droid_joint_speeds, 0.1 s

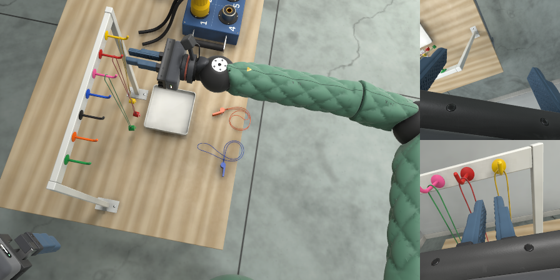R joints 70 66 -73 104 -4 -1 -94, 915 -334 1223, 81 58 0, 58 -81 0, 13. L joints 127 34 -95 105 -56 97 -108, 640 47 1462, 0 0 -100, 0 100 0, 110. Torso joints 761. Camera 528 -153 1926, 15 -24 -96, -69 -72 7

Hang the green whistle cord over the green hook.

[-0.09, 0.04, 0.04, 0.42, -0.05, -0.38, 0.02, 0.88, -0.01, 0.00, 0.00, -0.01, 0.00, 0.00, -0.01, 0.00, 0.000]
